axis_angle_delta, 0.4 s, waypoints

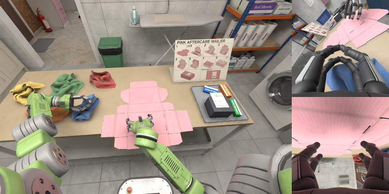R 437 16 878, 68 12 -72, -17 98 -1, 104, tips 18 -60 147, 18 60 146, -18 60 147, -18 -60 147. L 551 306 908, 7 -96 -27, -75 13 -65, 0, tips 18 4 145, 18 -5 145, -18 -5 145, -18 4 145. Base. Head -3 52. Camera 108 -2 1509, 62 -4 -78, -6 -100 0

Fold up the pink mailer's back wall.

right position: 0.1 0.1 -0.1; gripper: 10.4; thumb: 0.0 0.0 0.0; index: 0.0 0.0 0.0; middle: 0.0 0.1 0.0; ring: 0.0 0.0 0.0
left position: 0.1 0.1 -0.1; thumb: 0.0 -3.2 -2.3; index: 0.0 4.4 -3.7; middle: 0.0 4.4 -3.6; ring: 0.0 -4.4 -3.7
base: -0.9 -0.5 -2.1
